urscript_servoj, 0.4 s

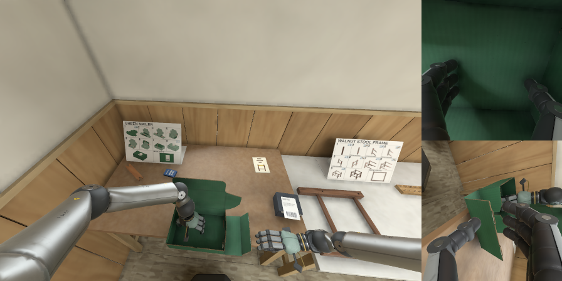R joints 40 65 -109 88 1 47 34, 300 -220 894, 3 93 -37, 17 36 92, 33, tips 0 -26 145, 23 25 147, 0 25 147, -23 25 147. L joints 52 25 -99 84 -59 -31 47, 400 102 799, 0 -1 -100, 10 99 -1, 101, tips 0 60 145, 23 -58 146, 0 -59 146, -23 -59 146. Torso joints 928. Base. Head 0 43. Camera 134 -3 1661, 73 0 -68, 0 -100 0
servoj([0.7029, 1.1388, -1.9107, 1.5439, 0.0168, 0.8226, 0.5958]) # right
rq_move(188) # right
set_thumb([0.000, -0.026, 0.145]) # right
set_index([0.023, 0.025, 0.147]) # right
set_middle([0.000, 0.025, 0.147]) # right
set_ring([-0.023, 0.025, 0.147]) # right
servoj([0.9063, 0.4287, -1.7268, 1.4627, -1.0338, -0.5361, 0.8287]) # left
rq_move(51) # left
set_thumb([0.000, 0.060, 0.145]) # left
set_index([0.023, -0.058, 0.146]) # left
set_middle([0.000, -0.059, 0.146]) # left
set_ring([-0.023, -0.059, 0.146]) # left
set_torso([0.928])
set_base([0.000, 0.000, 0.0000])
set_head([0.0016, 0.7488])

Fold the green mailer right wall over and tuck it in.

servoj([0.5226, 0.9166, -1.8246, 1.2166, 0.1718, 0.9910, 0.6599]) # right
rq_move(144) # right
set_thumb([0.000, -0.037, 0.145]) # right
set_index([0.023, 0.036, 0.147]) # right
set_middle([0.000, 0.036, 0.147]) # right
set_ring([-0.023, 0.036, 0.147]) # right
servoj([0.8980, 0.4171, -1.7356, 1.4431, -1.0217, -0.5431, 0.8215]) # left
rq_move(82) # left
set_thumb([0.000, 0.056, 0.147]) # left
set_index([0.023, -0.059, 0.147]) # left
set_middle([0.000, -0.058, 0.147]) # left
set_torso([0.927])
set_base([0.000, 0.000, -0.0001])
